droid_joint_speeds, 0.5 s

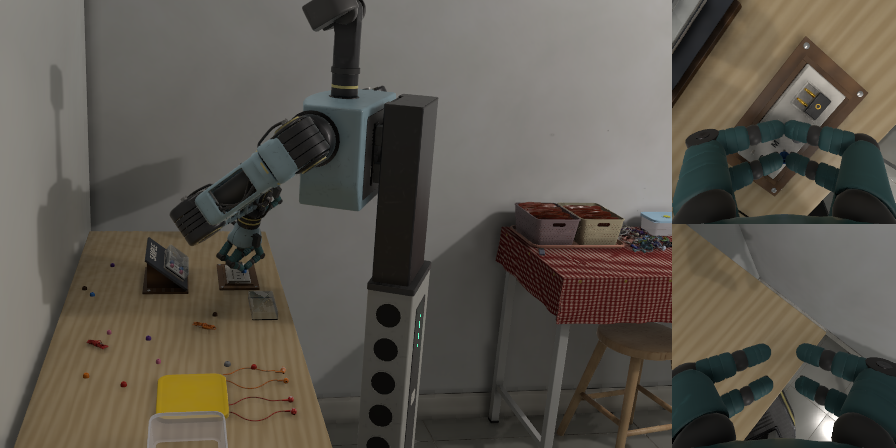R joints 54 89 -84 126 -136 58 -12, 412 -391 84, 39 -17 -91, -42 -91 0, 21, tips 19 -19 109, 19 18 109, -19 18 109, -19 -18 109. L joints 51 13 -93 108 -144 86 -19, 326 -61 27, 23 -11 -97, -42 -91 0, 0, tips 19 7 108, 19 -7 108, -19 -9 109, -19 9 109. Torso joints 741. Base. Camera -456 1812 765, 26 -92 -29, -96 -29 6

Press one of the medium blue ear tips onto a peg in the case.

[0.00, 0.00, 0.00, 0.00, 0.00, 0.00, 0.00, 0.81, 0.000, 0.000, 0.000, 0.000, 0.000, 0.000, 0.000, 0.000, 0.000, 0.000, 0.000, 0.000, -0.02, -0.01, -0.04, -0.07, -0.03, -0.06, -0.01, 1.00, 0.000, 0.000, 0.000, 0.000, 0.000, 0.000, 0.000, 0.000, 0.000, 0.000, 0.000, 0.000, 0.000, 0.000, 0.000, 0.000]
